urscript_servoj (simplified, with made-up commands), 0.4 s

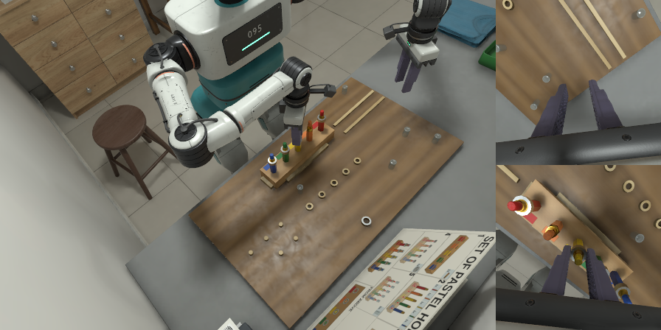R joints 94 22 -89 114 -86 91 -126, 353 -38 126, 0 0 -100, 62 -79 0, 25. L joints 98 59 -87 102 96 -98 -72, 453 300 174, 0 0 -100, -90 45 0, 36. Torso joints 337. Base. Camera 809 -448 970, -48 24 -84, 62 77 -14
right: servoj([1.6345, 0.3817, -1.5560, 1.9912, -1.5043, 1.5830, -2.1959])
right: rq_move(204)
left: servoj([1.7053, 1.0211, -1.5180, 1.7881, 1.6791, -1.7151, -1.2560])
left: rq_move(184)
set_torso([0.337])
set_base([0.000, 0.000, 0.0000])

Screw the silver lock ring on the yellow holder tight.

right: servoj([1.6440, 0.3804, -1.5752, 1.9878, -1.4997, 1.5668, -1.2378])
right: rq_move(217)
left: servoj([1.7004, 1.0220, -1.5205, 1.7896, 1.6752, -1.7091, -1.2561])
set_torso([0.339])
set_base([0.000, 0.000, -0.0003])
